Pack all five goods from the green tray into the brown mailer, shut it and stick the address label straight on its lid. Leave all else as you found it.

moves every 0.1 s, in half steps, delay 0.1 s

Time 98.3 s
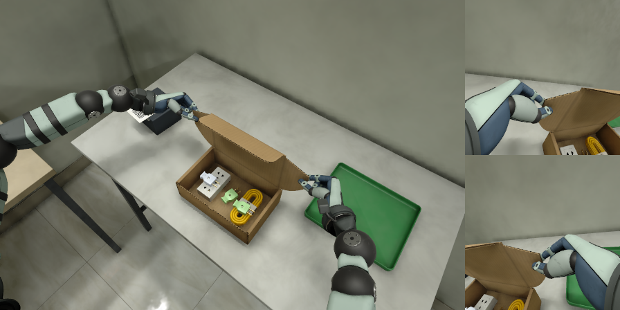C555 R545649336436543564571503570000t512534604i514543605m505536555r492534550e530623221 L478648386578543455451497413000t512465604i514456605m506463554r492465548e370627342

R484498487500532500500m500501499r500501498e501490476 L493498478500466500500
R481498489502534499500 L493498476500468500500
R478498488502534499500 L495496474501468497500
R473498489503532501500 L497496471501468497500
R467498491503532501500t505516494m500501499r500501500 L499498467501468497500t505488495r500499500
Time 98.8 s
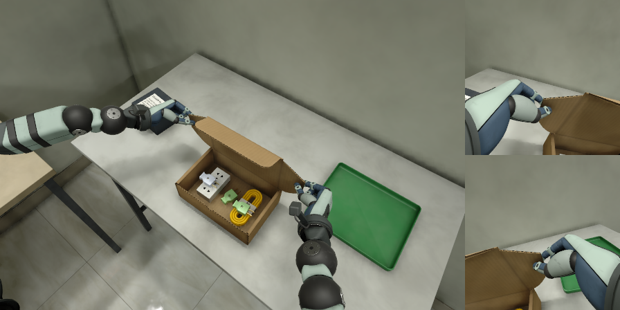C555 R542649333462542582591502541000t511535604i514544606m505537553r492535547e530618213 L476648382589543485485498401000t511463603i514454605m506462553r492464547e363624340

R462498494506532501500 L503498462501468494500
R458498499508530502500 L510498457500470493500
R453498502508528502500t505513495 L516498456502472492500
R454500507507528500500 L519498456502472492500
R455500511507530500500 L523498458502472492500
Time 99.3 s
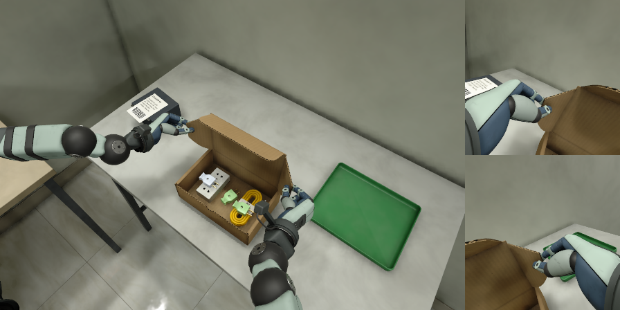C555 R535649331486538591599501515000t512535604i514546606m505538552r492536547e527613217 L476648375592539511512499401000t513464603i513453606m506462553r492463547e368620340

R456500513507530500500 L525500462502472492500
R456502517507530500500 L528502462501470494500
R460504512507526500500 L522502464501474494500e613474468
R466510499504516499500e451490564 L508508466502484496500t500486494i503517493e576472466
R468516488501508502500e460482537 L496514469e543474471
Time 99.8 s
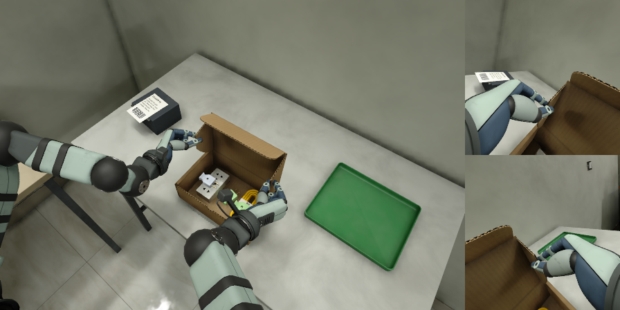C555 R526649333513531594599499486000t515534605i514546606m505538552r492536547e513607242 L481648366587532538540500408000t515466604i514453605m506462553r492463547e396611334

R472520483e467482522 L489520469499498498500e528478477
R474524483t501516493e474484515 L488522472497500499500e523480480
R477528484e474486515 L491526475e520482479
R478530486e471486517 L492530477e522484478
R481532486e469490518 L492532477e526486478
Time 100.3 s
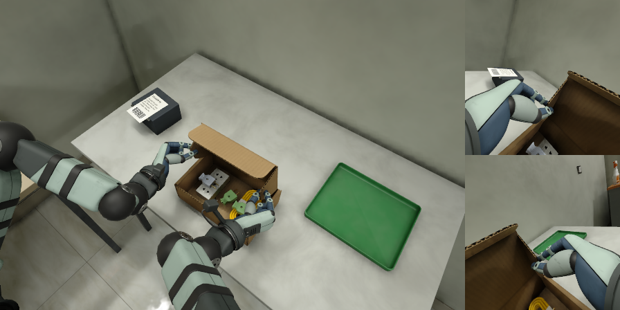C555 R521654328516530594599499483000t513533605i514546606m505538552r492536547e506602245 L478652361586531540542500409000t513467604i515453606m506462553r492463547e401605329

R482534488e468492521 L494534480e528488477
R483536489e468494524 L493536483e530490477
R484536491e467498527 L494536484e532494476
R487538494e466502528 L498538487e534496475
R489538495499496503500e467504527 L498538489e532500476
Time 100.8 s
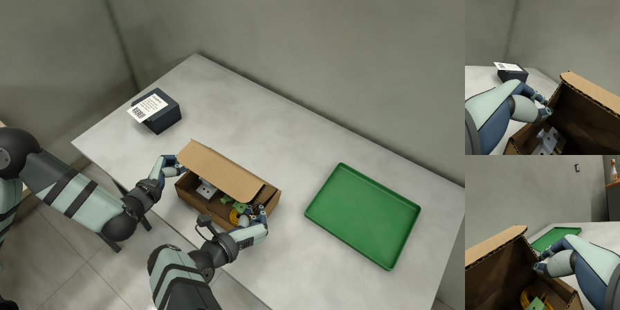C555 R518661324516531594599499483000t513533605i514546606m505538552r492536547e496600251 L474660356586530540542500409000t513467604i515453606m506462553r492463547e408602322

R491536494e471504524 L496536491497502502500e529500478
R496528493498496501500e481504515 L494528494498504501500e518498483
R501518494498494501500 L493516500498506501500e500494493
R504506495499494503500 L494506502498506501500e488492501
Le491496504
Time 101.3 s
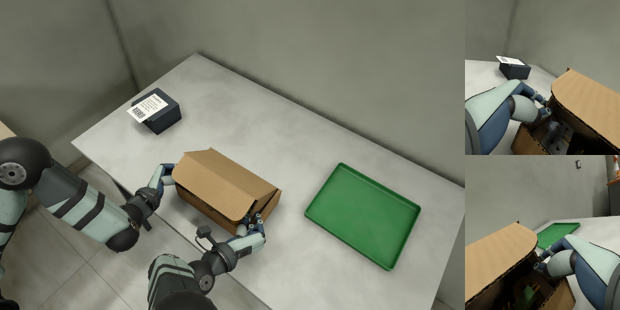C555 R517668322514531594599499486000t513534604i514545606m505538552r492536547e490600256 L473667355587531538540500408000t513466604i515454606m506462553r492463547e415601316

hold
hold
Lt503485494i502518491
Rt501517494
hold
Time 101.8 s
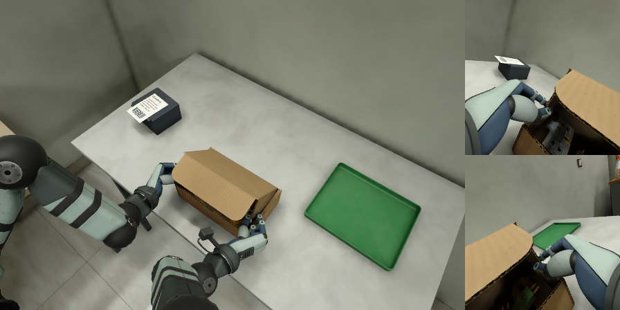C555 R518668322513531594599500487000t513533604i514545606m505538552r492536547e491600254 L472667355588531537539500408000t513466604i515454606m506462553r492463547e414600316

hold
hold
R499500498500500500500 L501502497
hold
hold
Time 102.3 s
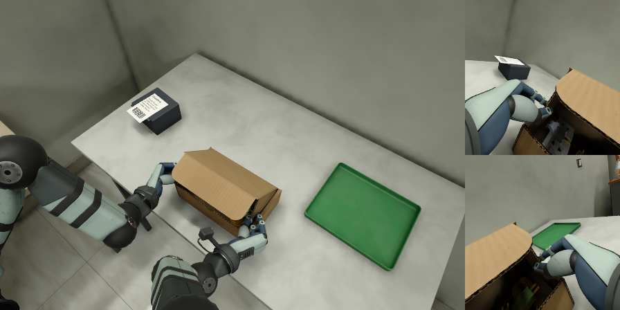C555 R518668322513530594599499486000t513534604i514545606m505538552r492536547e491600255 L472667355588531537539500408000t514466604i515454605m506462553r492463547e413600316

hold
R499500498500500500500
hold
R497500499
hold
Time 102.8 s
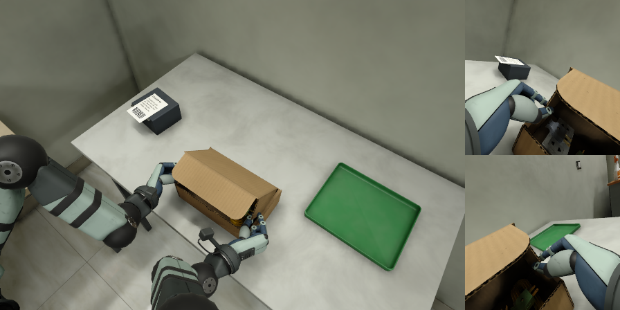C555 R518668321514530594599498486000t513533605i514545606m505538552r492536547e491600255 L472667355588531537539500408000t514466604i515455605m506462553r492463547e413600316

Rt501513495i503485494
R494504502499498503500t500504499i501495499
R493506504499496503500t500499500i499500500
R493506504i499500500
Ri499500499
Rt500499500i500501500
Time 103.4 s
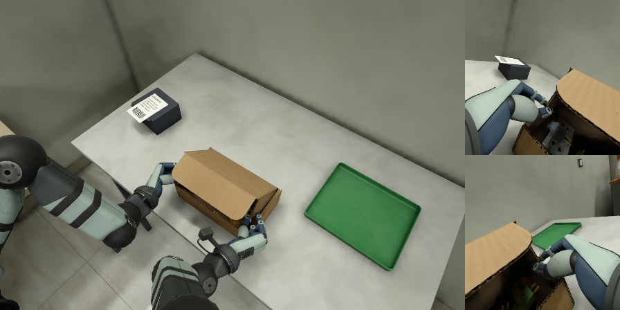C555 R517668322512531594599499488000t513531605i514547606m505538552r492536547e491600255 L472667355588531537539500408000t514466604i515455605m506462553r492463547e413600316

Rt500498499i500503499
Rt500494499i499509498m500499503r500499502
Rt500490499i499513497m500498506r500499504 Li502516493
Rt500489500i499517496m500499504r500499504
Rt499489500i499518496m500498504r500499505
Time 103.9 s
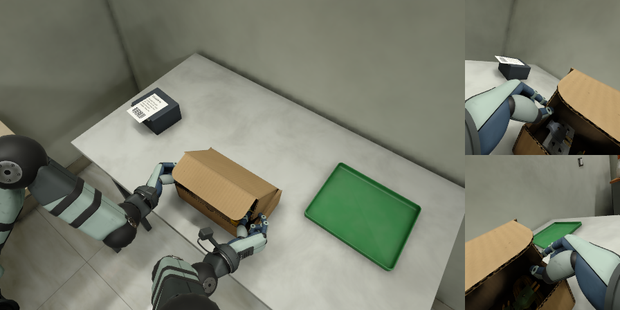C555 R517669322512531594599500488010t513524604i513556604m505536556r492535550e491600255 L472667355588531537539500408000t514466604i514455605m506462553r492463547e413600316

Rt500489500i500511500m500500505r500499504
Rt500489500i500507503r500499504
hold
Ri500500502
hold
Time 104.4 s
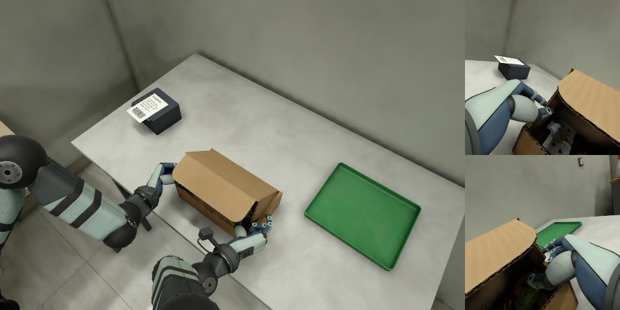C555 R517669322512531594599500488033t513508604i512571605m505536562r492534555e491600255 L472667355588531537539500408000t514466604i514456605m506462553r492463547e414600316

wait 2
R498498497
R493498486e487492502
R487498473498498501500e469484501
R488492460497494499500
R494488451494490499500e525476459
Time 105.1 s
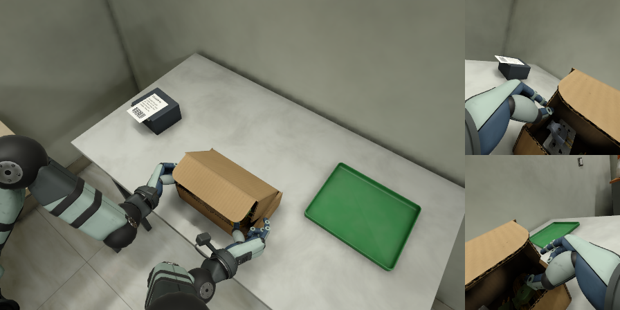C555 R515668317510532594599500490033t513508604i512571605m505536562r492534555e487597253 L472667355588531537539500408000t514467604i514456605m506462553r492463547e414600316

R507488460493484500500e567478427 Lt500483494i503515494
R517490472491480501500e590482394
R521488477490480499500e601494370
R521482477489478498500
R519480478488476496500
